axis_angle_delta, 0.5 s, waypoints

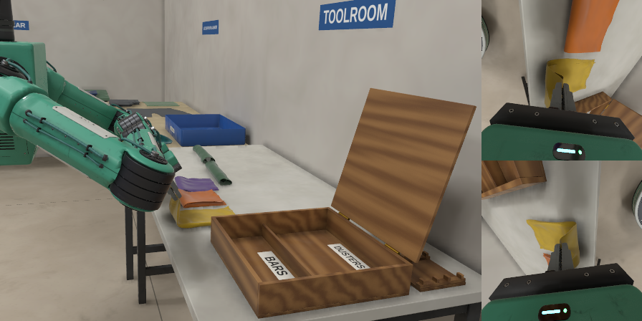R 493 -89 954, 51 17 -84, -86 0 -52, 3. L 493 28 950, 51 -18 -84, 86 -1 52, 3. Base. Camera 273 -1346 1378, 30 92 -24, 95 -30 4

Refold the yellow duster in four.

right position: 6.9 -0.1 3.3; rotation: 0.00 1.00 0.03 32.5; gripper: 0.5
left position: 5.4 -0.1 2.4; rotation: -0.01 1.00 0.03 32.7; gripper: 0.5
base: 0.0 0.0 0.0
